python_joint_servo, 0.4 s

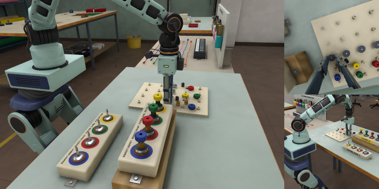R joints 41 54 55 95 -50 59 33, 559 -37 899, 0 0 -100, 4 100 0, 27. Torso joints 368. Base. Camera 661 -720 1277, -26 85 -46, 96 27 -3
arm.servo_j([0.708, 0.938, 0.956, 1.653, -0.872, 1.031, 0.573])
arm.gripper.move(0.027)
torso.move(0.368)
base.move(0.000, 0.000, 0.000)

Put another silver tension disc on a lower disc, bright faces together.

arm.servo_j([0.728, 0.925, 0.994, 1.648, -0.868, 1.067, 0.571])
arm.gripper.move(0.023)
